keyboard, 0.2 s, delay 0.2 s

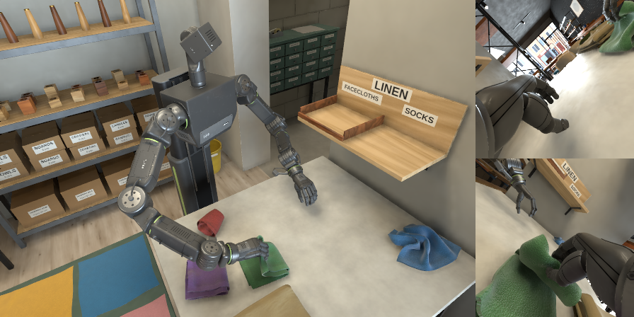R 13 833 597, 46 87 18, 81 -50 31, 8, tips 13 31 102, 17 51 105, 3 52 104, -11 48 103, -23 49 92. L 212 849 846, 17 88 -44, -32 47 82, 40, tips 12 -13 105, 18 -65 105, 3 -66 105, -11 -66 102, -23 -68 92. Base. Camera 907, -4 58 81, 100 8 0

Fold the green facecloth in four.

R> a6 f9 s1 i1 l1 x7
